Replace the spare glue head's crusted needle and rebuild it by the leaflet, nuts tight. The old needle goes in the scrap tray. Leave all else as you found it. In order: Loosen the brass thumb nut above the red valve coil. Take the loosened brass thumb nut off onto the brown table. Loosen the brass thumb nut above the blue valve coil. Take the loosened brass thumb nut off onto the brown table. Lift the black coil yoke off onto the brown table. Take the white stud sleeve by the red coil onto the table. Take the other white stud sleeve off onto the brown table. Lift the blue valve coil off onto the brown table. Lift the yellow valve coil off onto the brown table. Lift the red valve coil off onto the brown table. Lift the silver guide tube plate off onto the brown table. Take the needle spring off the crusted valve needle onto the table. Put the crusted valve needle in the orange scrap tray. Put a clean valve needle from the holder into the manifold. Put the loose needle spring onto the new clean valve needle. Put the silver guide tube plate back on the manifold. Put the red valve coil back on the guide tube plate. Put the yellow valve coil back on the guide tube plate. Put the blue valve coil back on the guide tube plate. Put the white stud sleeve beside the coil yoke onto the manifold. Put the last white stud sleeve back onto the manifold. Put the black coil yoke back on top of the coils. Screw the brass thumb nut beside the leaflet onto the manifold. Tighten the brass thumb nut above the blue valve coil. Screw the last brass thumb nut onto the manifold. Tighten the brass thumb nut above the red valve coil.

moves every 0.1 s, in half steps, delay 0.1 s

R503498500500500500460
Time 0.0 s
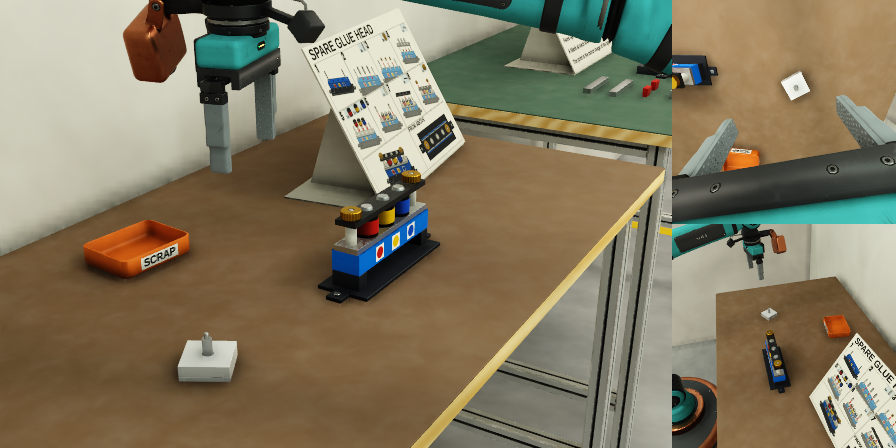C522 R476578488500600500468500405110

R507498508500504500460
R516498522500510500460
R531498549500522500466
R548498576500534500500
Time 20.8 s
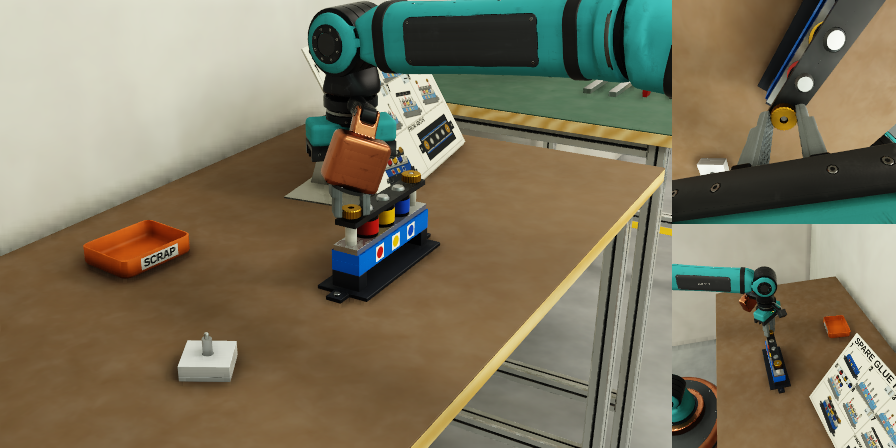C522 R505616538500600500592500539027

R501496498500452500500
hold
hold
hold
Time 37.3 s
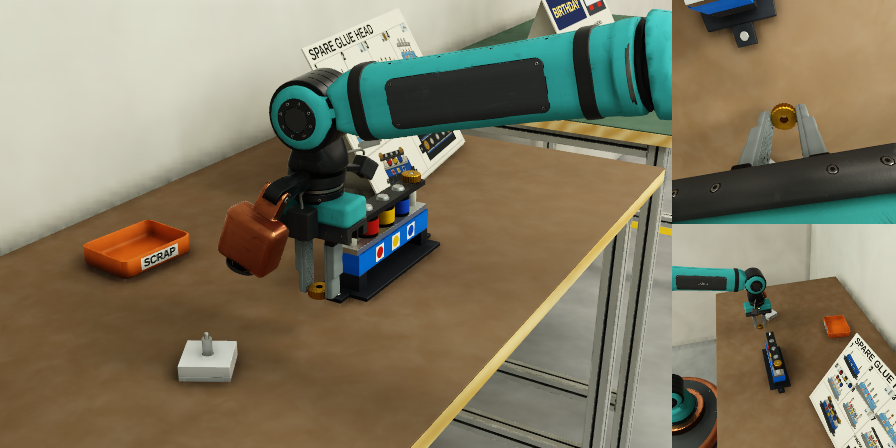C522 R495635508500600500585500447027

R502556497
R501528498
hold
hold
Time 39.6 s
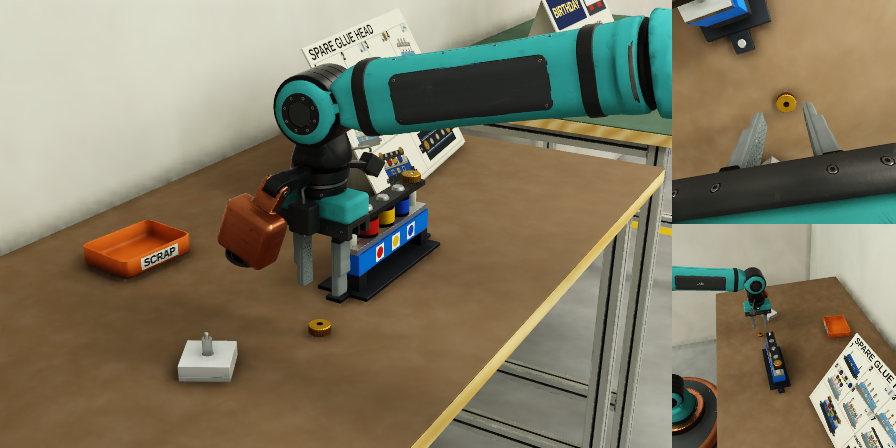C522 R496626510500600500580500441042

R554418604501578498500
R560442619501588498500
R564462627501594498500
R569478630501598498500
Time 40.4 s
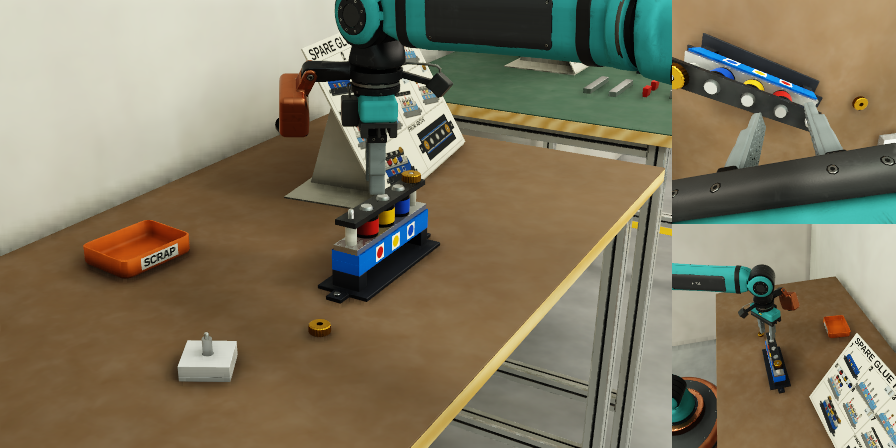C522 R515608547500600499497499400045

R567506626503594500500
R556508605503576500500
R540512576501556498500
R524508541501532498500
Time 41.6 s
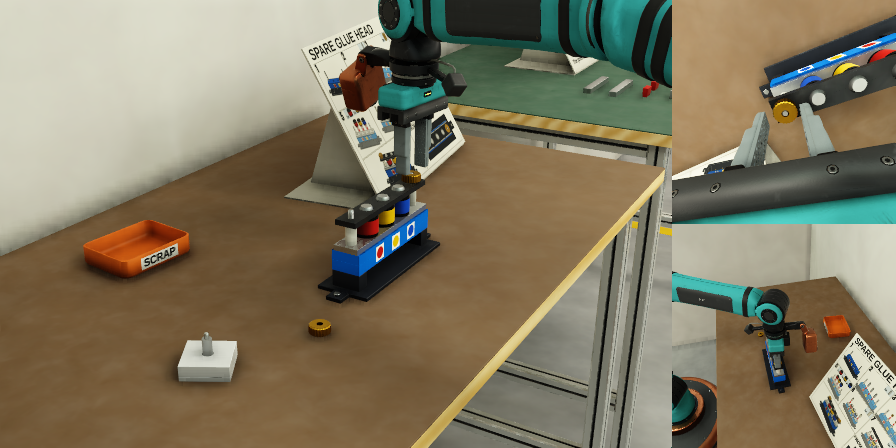C522 R529614574501600500435500424036

R501512498
hold
hold
R500498497500500500464
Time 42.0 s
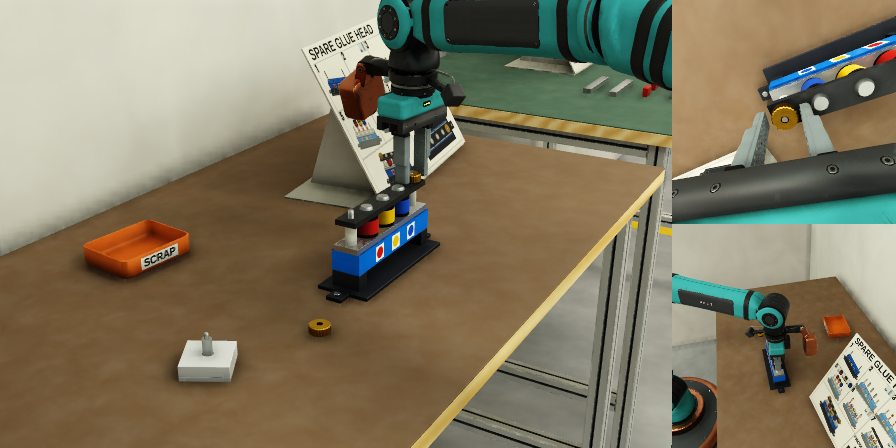C522 R529616574501600500435500424036

hold
hold
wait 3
R501496498502454501500
R501496498500406503500
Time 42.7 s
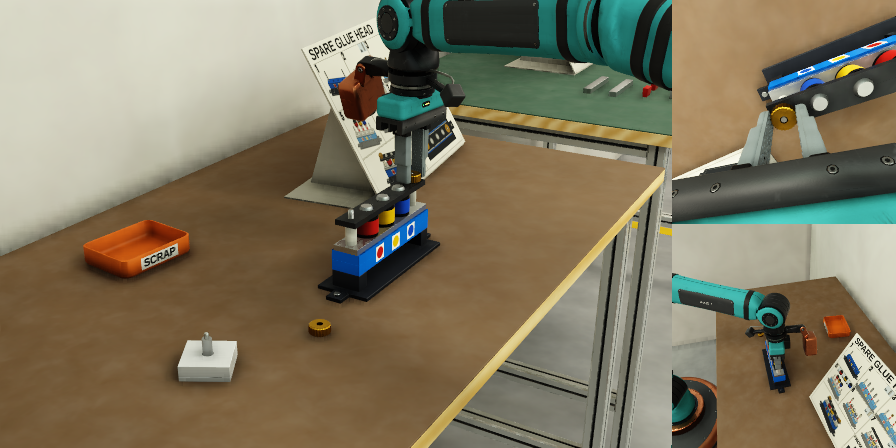C522 R528616573501600500435500424026

R501496498499366502500
R501496498500356500500
R501496498500354500500
R503496500500354500500
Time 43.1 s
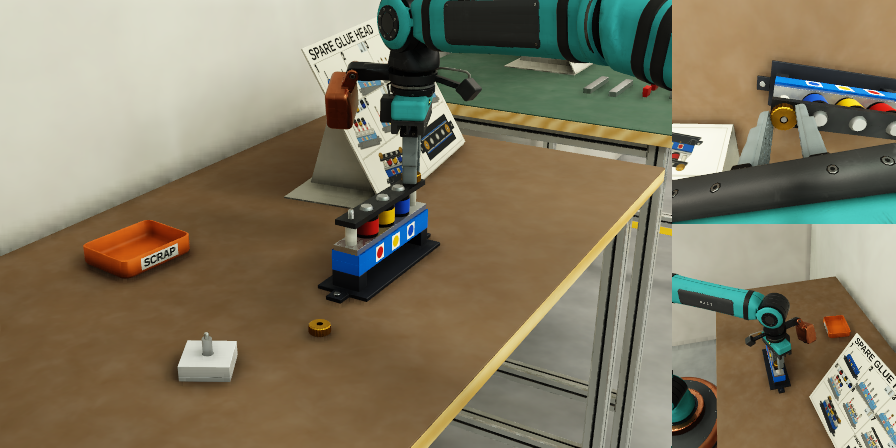C522 R528616573500600500501500400026

R503496500500354500500
R503496500500354500500
R503496500500352500500
R503496500500352500500
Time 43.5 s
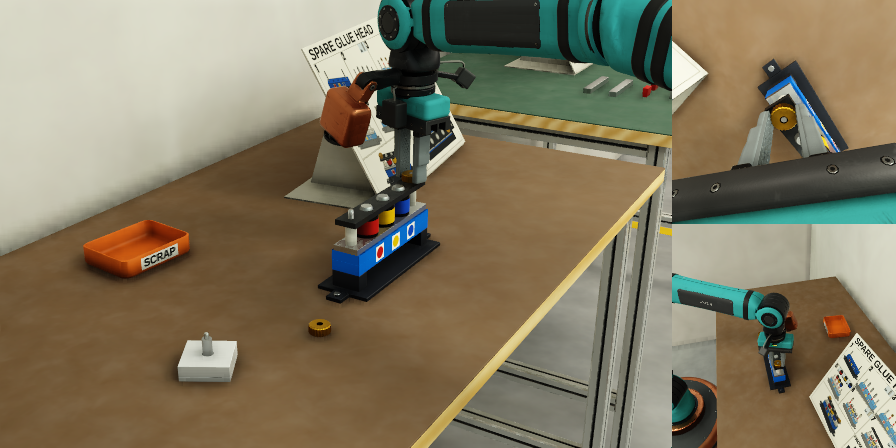C522 R528616573500600500575500433026

R501496498500352500500
R501496498500354500500
R501496498500374500500
R503496500500418500500
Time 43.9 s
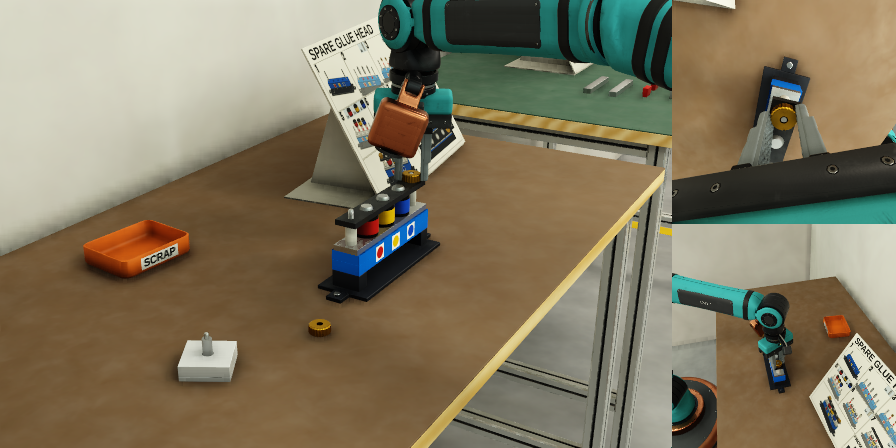C522 R528616573500600500600500501026

hold
hold
hold
hold
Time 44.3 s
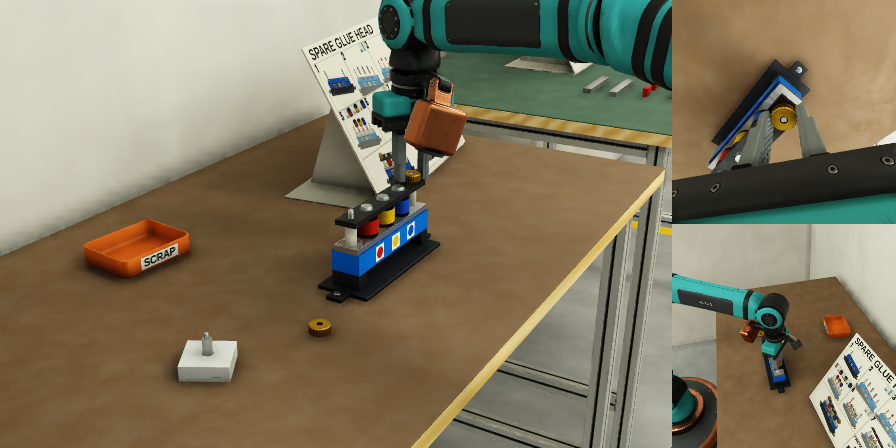C522 R528616573500600500593500536026

R501498498500500500510
R501498498500500500508
R501498498
hold
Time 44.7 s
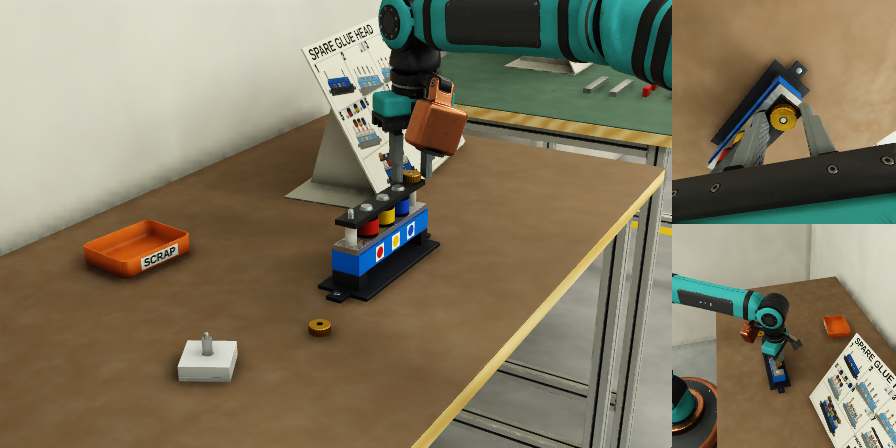C522 R529616574500600500593500536035

R501496498500522500500
R501496498500564500500
R501496498500606500500
R502498497500632500500
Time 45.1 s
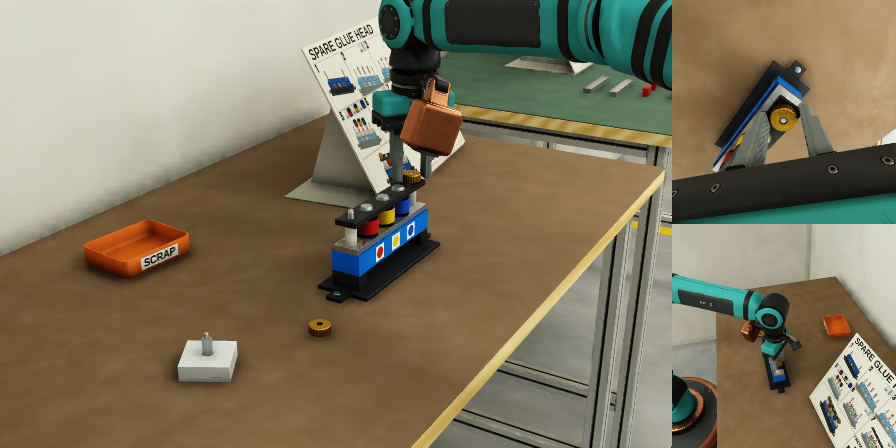C522 R529616574500600500598500518034

R502498497500640500500
R502498497500642500500
R500496497500642500500
R500496497500642500500
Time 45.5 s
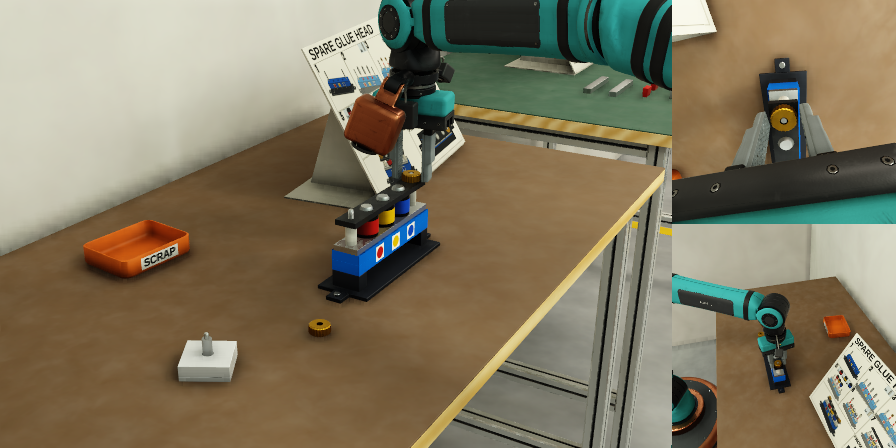C522 R529616574500600499582500442034

R500496497502642501500
R502498497502642501500
R502498497503642500500
R502498497500640500500
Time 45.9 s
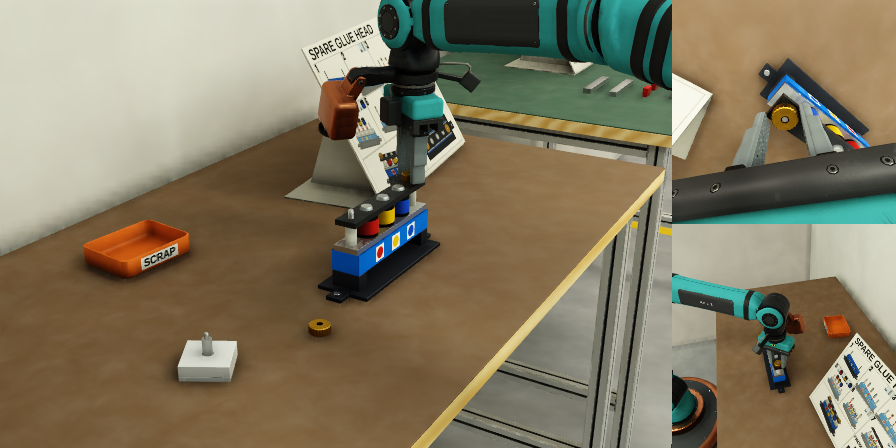C522 R528616574500600500524500403034

R501498498500640500500
R501496498500642500500
R501496498500642500500
R500496497501642498500
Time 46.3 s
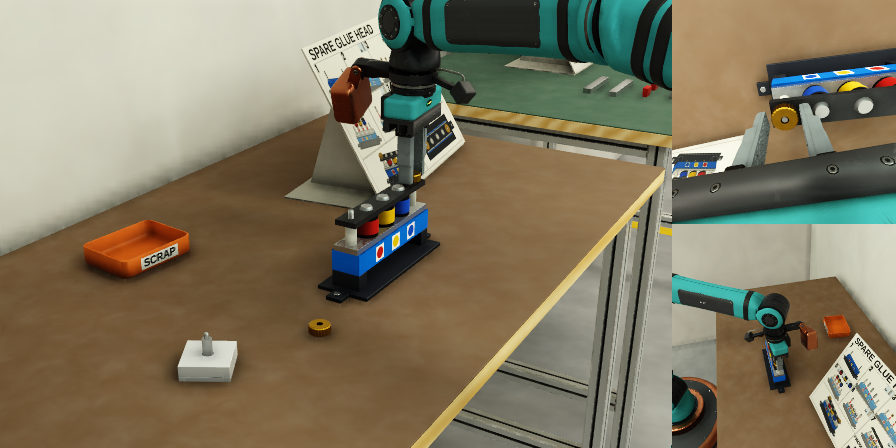C522 R529616574500600499438500422034

R500498497501642498500
R501498496501642498500
R502498497500642500500
R502498497500642500500
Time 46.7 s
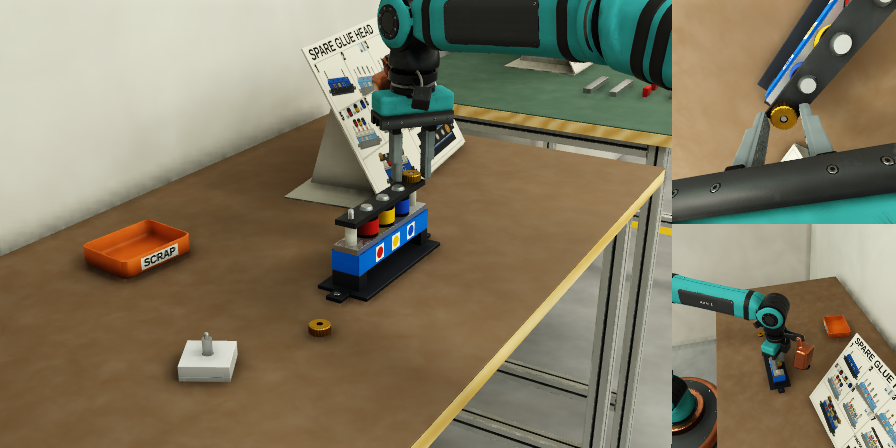C522 R528616574500600500402500482034

R501498498500642500500
R501498498501642498500
R501496498501642498500
R501496498501642498500
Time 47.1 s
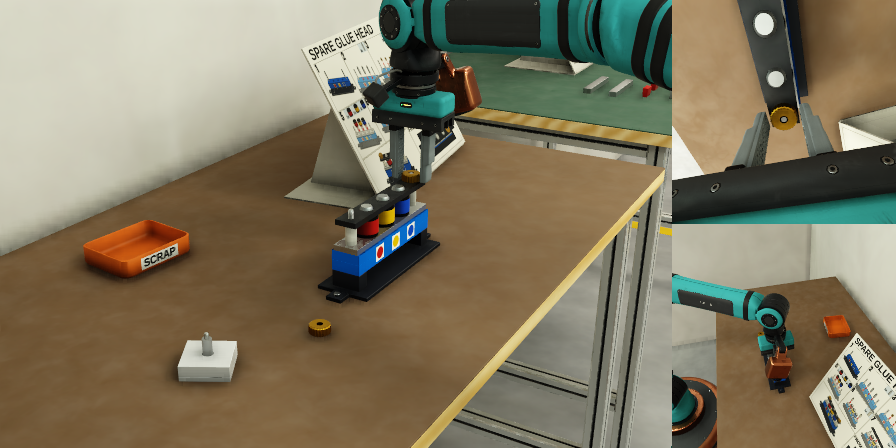C522 R529616574500600500426500567034

R500496497500642500500
R500498497500640500500
R500498497500640500500
R501498498500642500500
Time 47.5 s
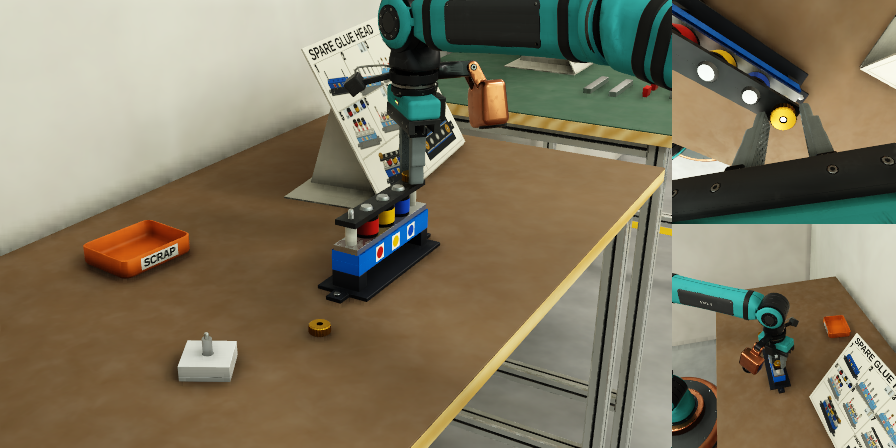C522 R528616574500600500498500600034

R501496498500640500500
R501496498500614500500
R502496497499578502465
R502498497499540502500
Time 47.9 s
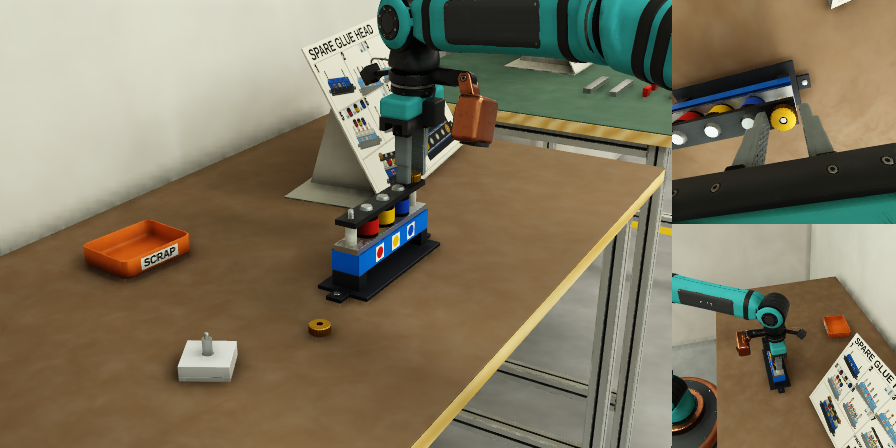C522 R528616574500600500566499575034

hold
R502498497500504500500
R502498497500496500500
R502498497500462500500
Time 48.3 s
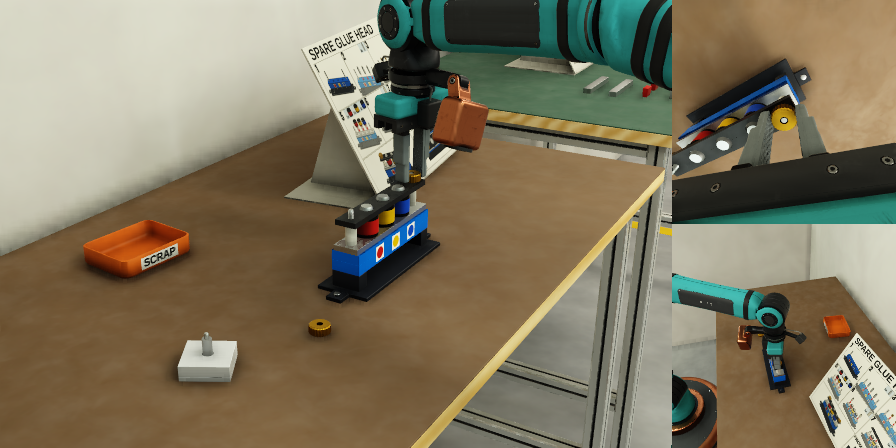C522 R528616574500600500575500567026

R502498497500420500500
R502498497500382500500
R504498498500364500500
R504498498500358500500
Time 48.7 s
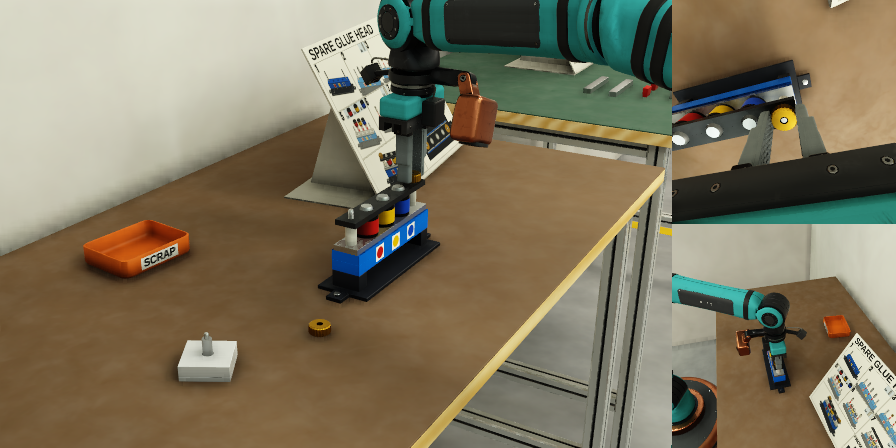C522 R528616573500600500540500592026

R504498498500358500500
R503498500500358500500
R503498500500358500500
R503498500500356500500
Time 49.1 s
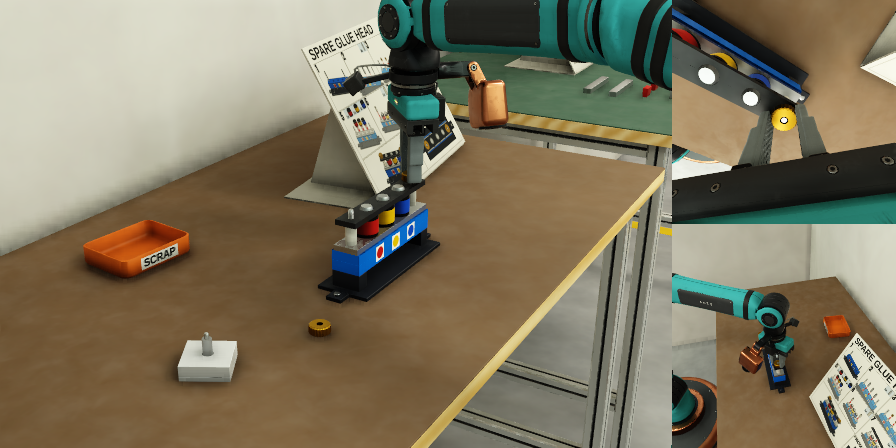C522 R528616573500600500461500592026

R503498500500356500500
R503498500503358500500
R503498500502358501500
R503498500502358501500
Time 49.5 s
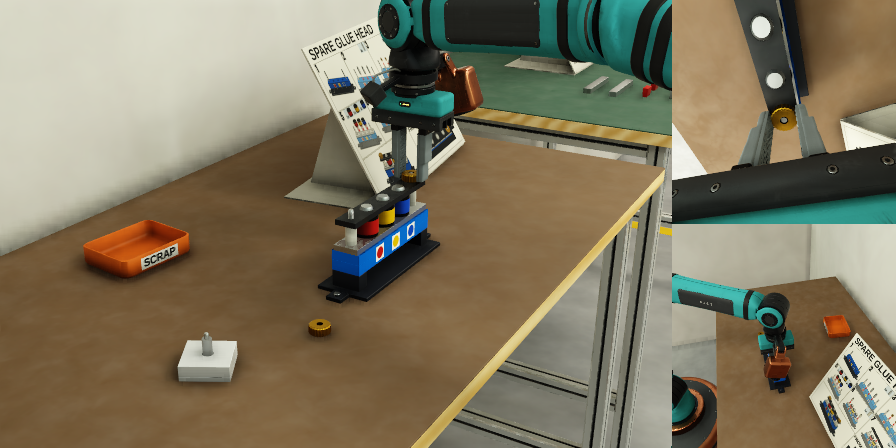C522 R528616573500600499411500545026

R502498501502358501500
R502498501502358501500
R502498501502358501500
R502498501502356501500
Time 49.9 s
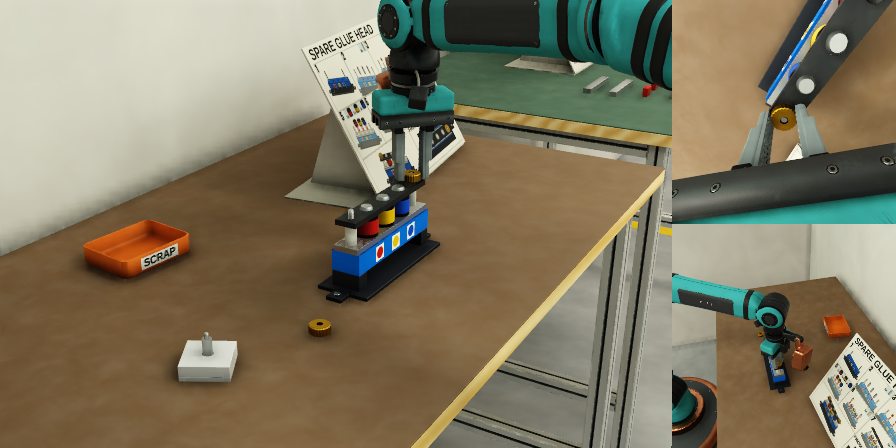C522 R529616573500600500409500458026

R502498501502356501500
R500498500502356501500
R500498500499358502500
R500498500499358502500
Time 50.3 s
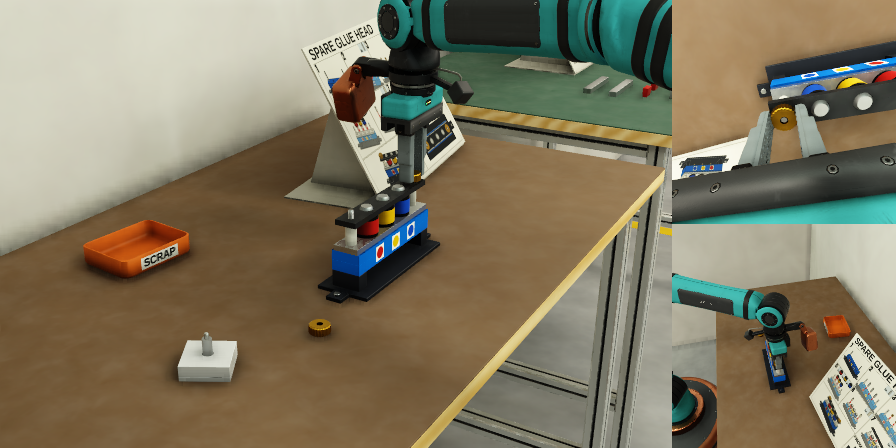C522 R529616573501600500468500405026

R500498500499358502500
R500498500499358502500
R501498498499358502500
R501498498500356500500
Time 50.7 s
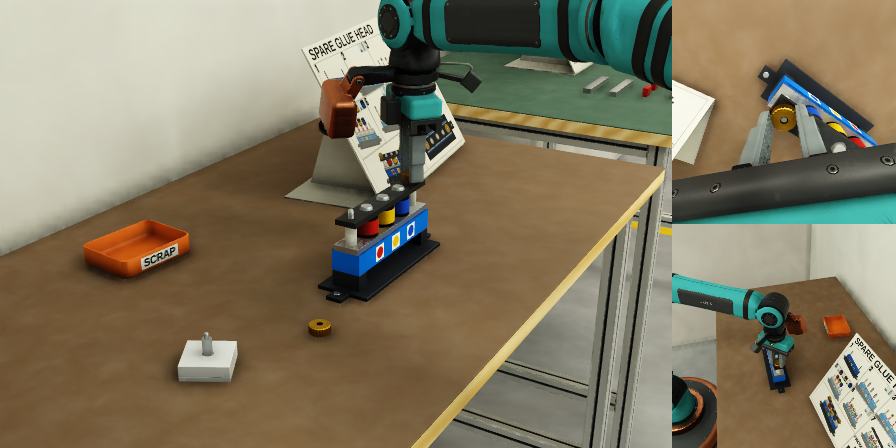C522 R529616574500600500546500411026

R501498498500356500500
R501498498500358500500
R501498498500360500500
R501498498500360500500
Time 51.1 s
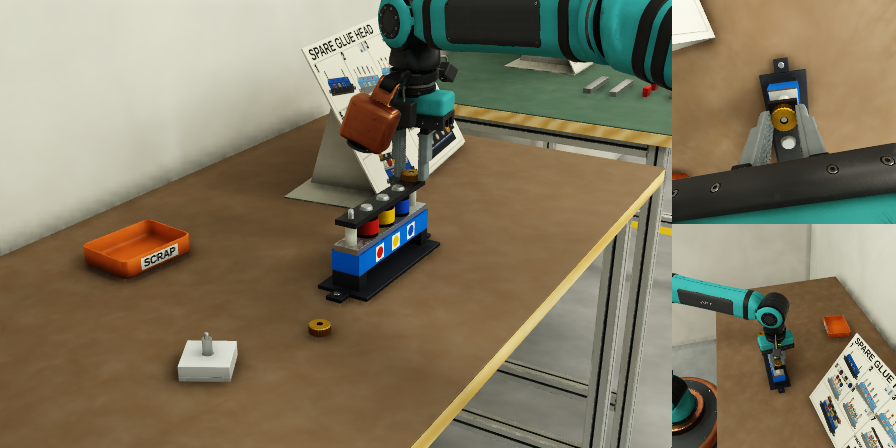C522 R529616574500600500596500473026

R501498498500380500500
R501498498500422500500
hold
R502498497500490500500
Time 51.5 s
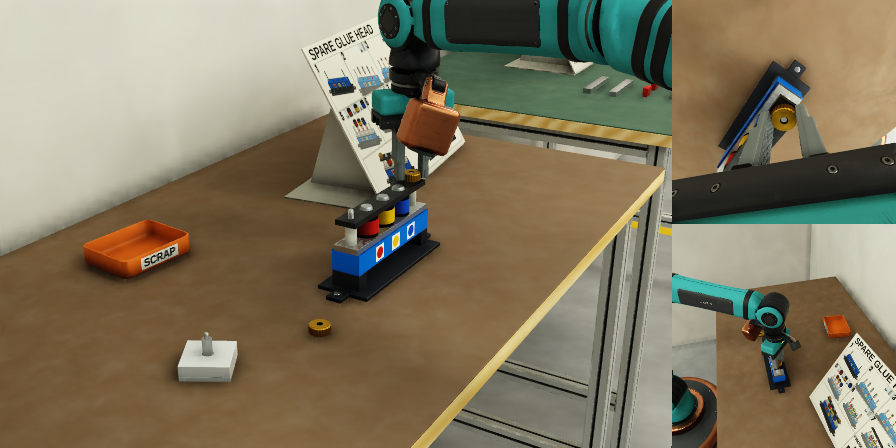C522 R528616574500600500595500532026

hold
hold
R502498497500500500510
R502498497500500500508
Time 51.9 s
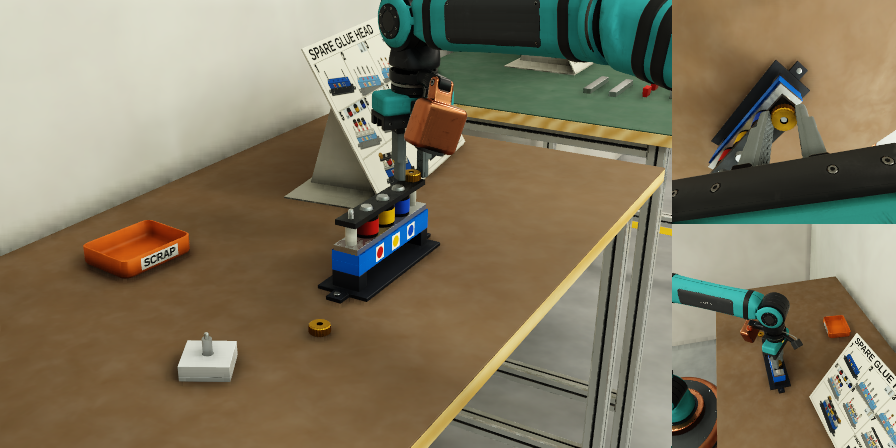C522 R528616574500600500593500536027

hold
hold
R501496498500506500500
R501496498500542500500
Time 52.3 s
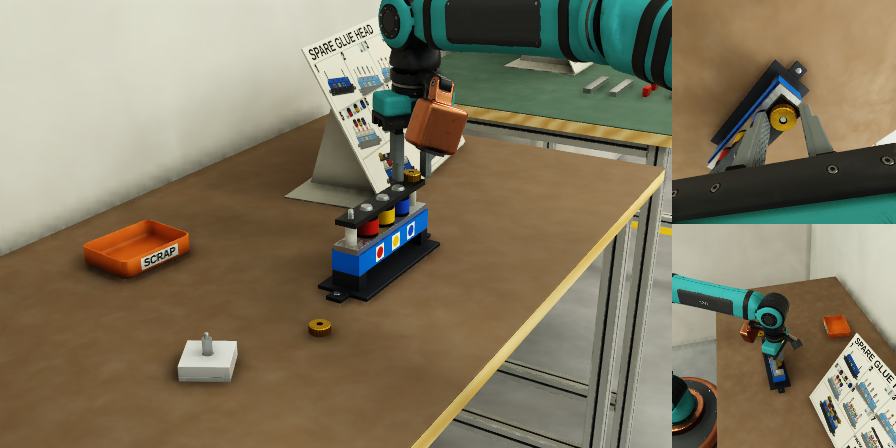C522 R529616574500600500593500536034

R501498498500586500500
R500498497500622500500
R500498497500638500500
R501496498500642500500
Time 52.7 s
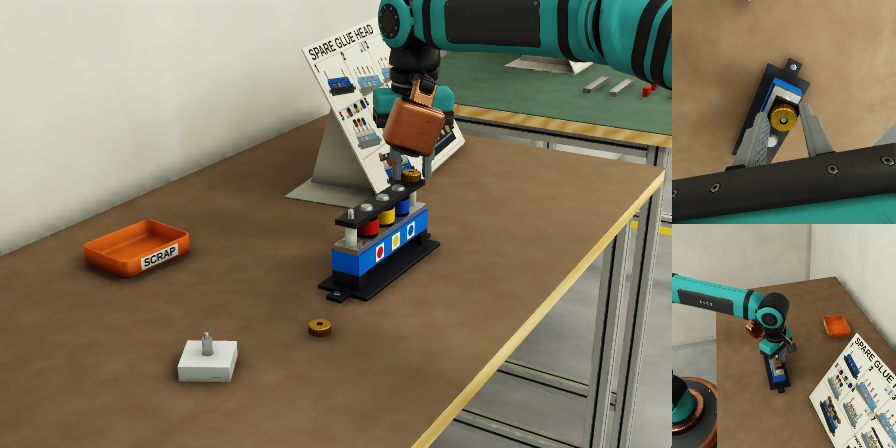C522 R528616574500600500599500490034

R502496497500642500500
R502498497502642501500
R502498497502642501500
R502498497502642501500
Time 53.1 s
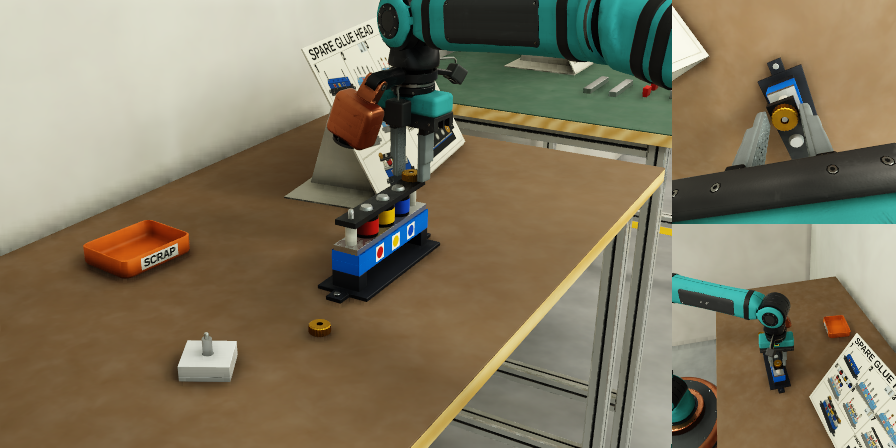C522 R529616574500600500561500421034

R501496498500642500500
R501496498500642500500
R500498497500642500500
R501498496502642501500
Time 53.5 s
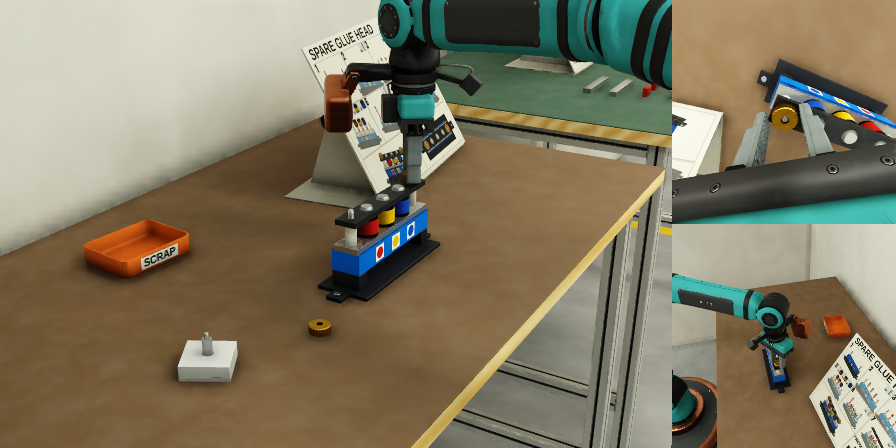C522 R529616574500600499484499401034

R501498496502642501500
R502496497501642498500
R501496498501642498500
R501498498501640498500
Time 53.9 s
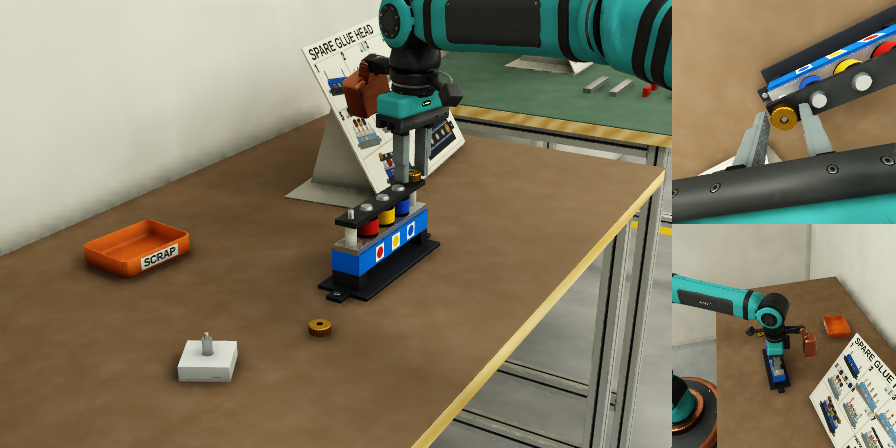C522 R529616573500600500417500444034

R501498498500640500500
R502498497500642500500
R501496498500642500500
R500498497501642498500
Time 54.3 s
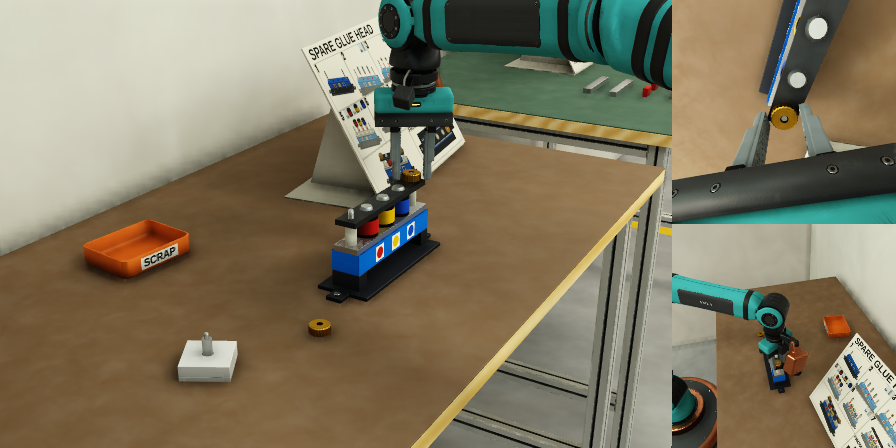C522 R529616574500600500401500512034

R500496497501642498500
R500498497500642500500
R501496498500642500500
R501498498500642500500
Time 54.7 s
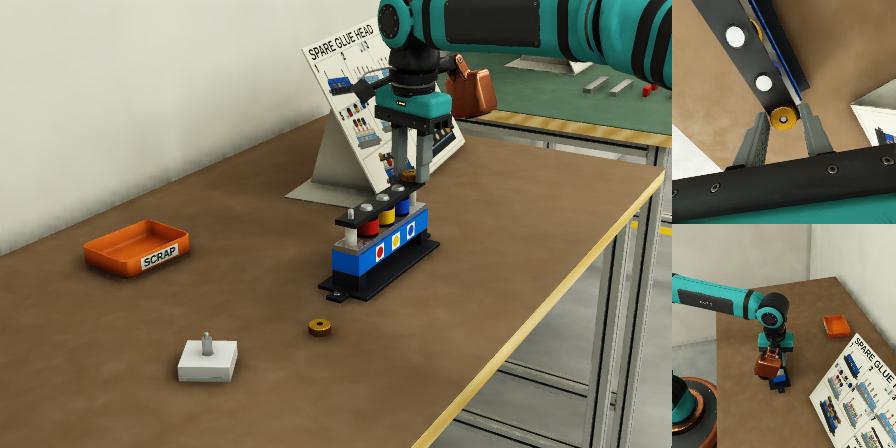C522 R528616574500600500449500586034

R501498498500642500500
R502498497500642500500
R502498497500642500500
R502496497500628500500
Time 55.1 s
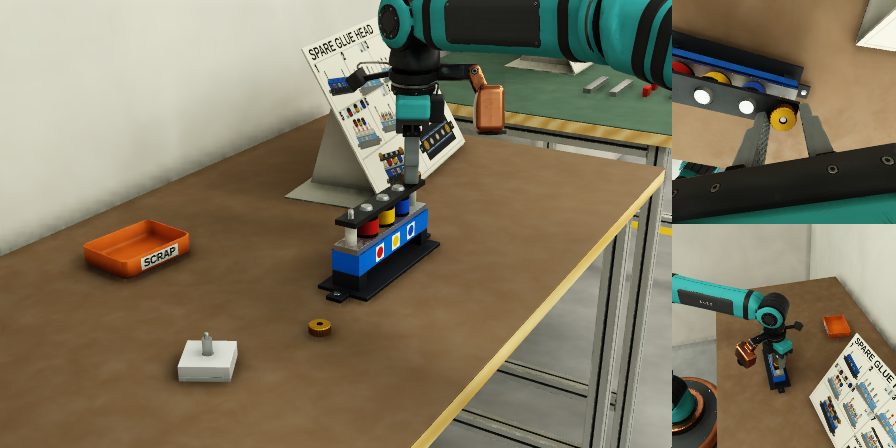C522 R529616574500600500528500596034

R501496498500596500500
R501496498500558500466
hold
hold
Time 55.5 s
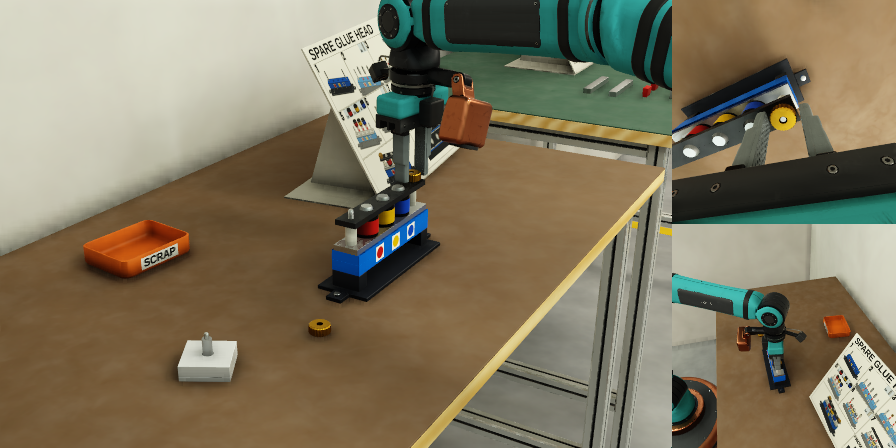C522 R528616573500600500573500568027

R501498498500502500500
R501498498500484500500
R501498498500442500500
R501498498500398500500
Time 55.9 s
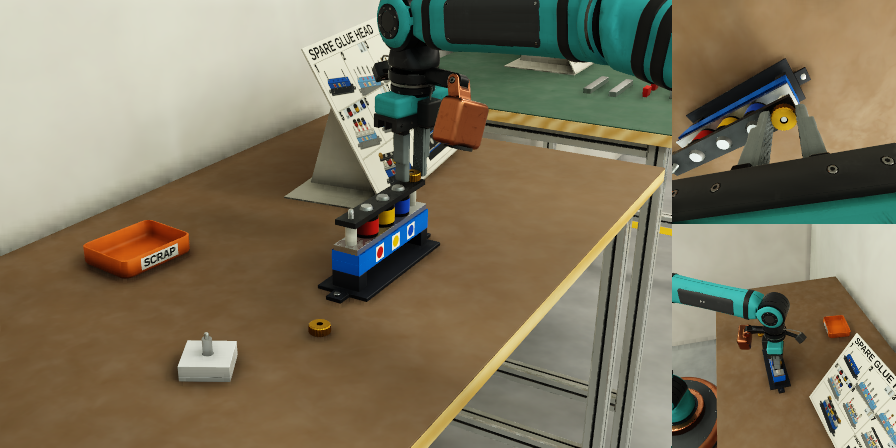C522 R528616573500600500574500567026

R501498498500370500500
R501498498500362500500
R503498500500360500500
R503498500500358500500
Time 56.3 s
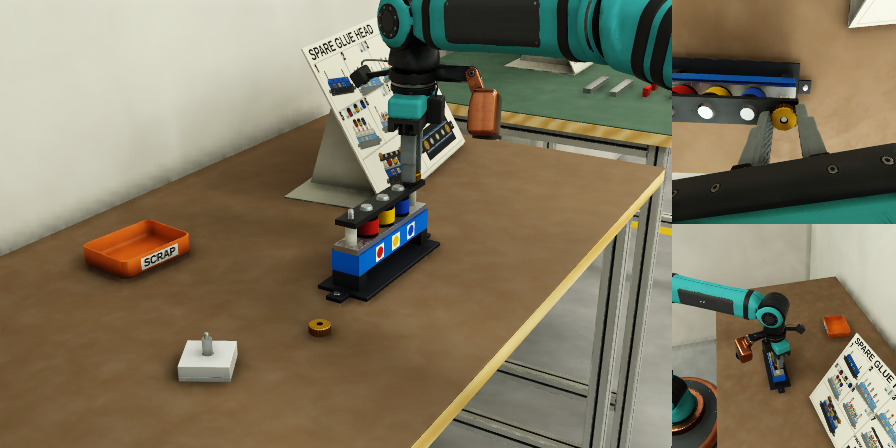C522 R528616573500600500510500599026

R503498500500358500500
R503498500500358500500
R503498500500358500500
R503498500500358500500
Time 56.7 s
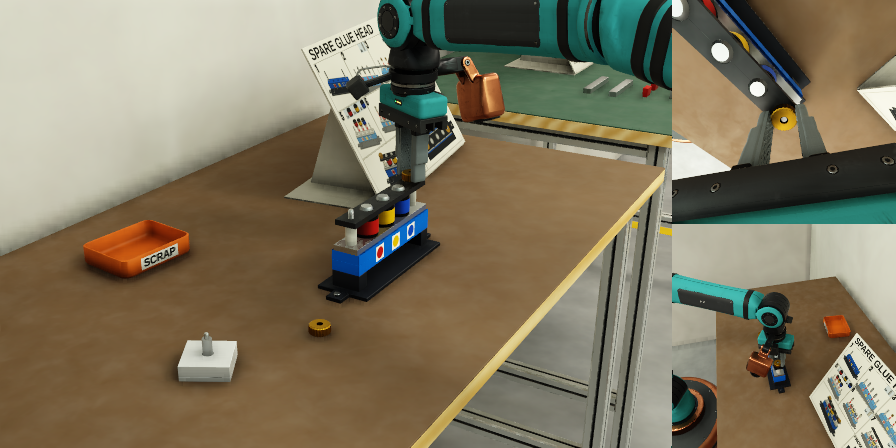C522 R528616573500600500435500576026

R503498500500358500500
R503498500500360500500
R503498500502360501500
R503498500502358501500
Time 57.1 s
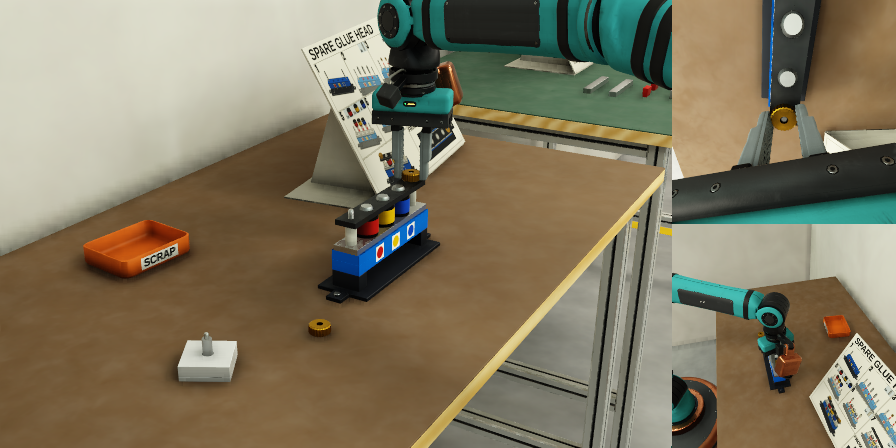C522 R528616573500600499400500506026

R503498500502358501500
R502498501502358501500
R500498500500358500500
R500498500500358500500
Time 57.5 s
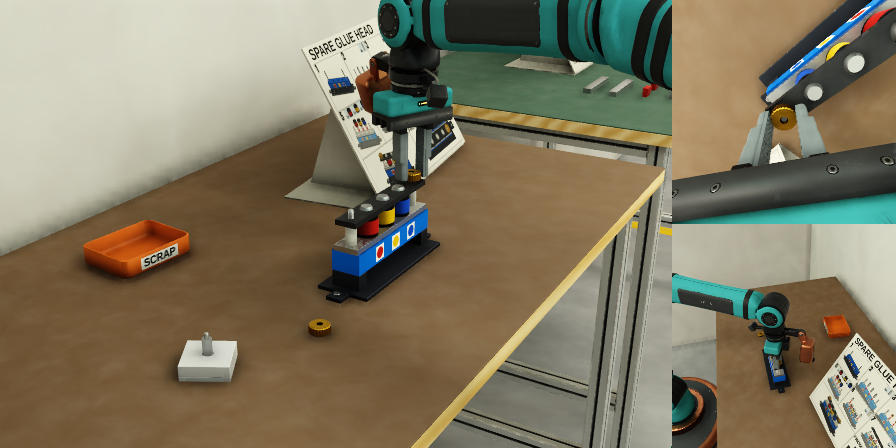C522 R529616573500600500420500440026

R501498498500358500500
R501498498502360501500
R501498498499360502500
R501498498499358502500
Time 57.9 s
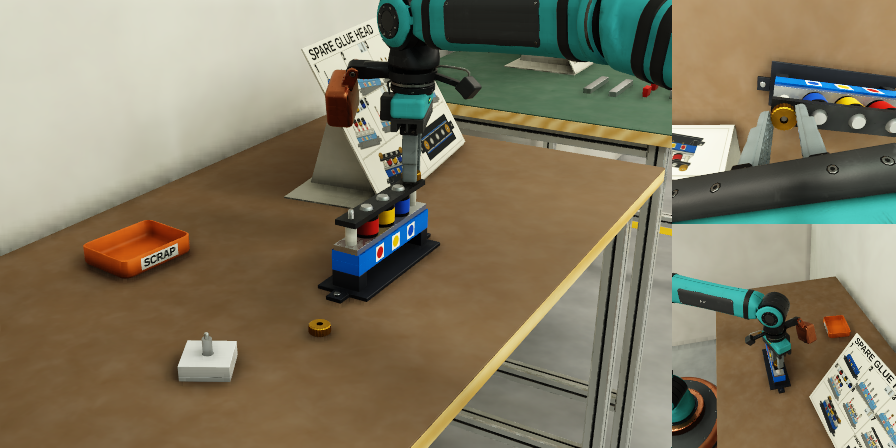C522 R529616573500600500498500400026

R501498498500358500500
R501498498500358500500
R501498498500360500500
R501498498500360500500
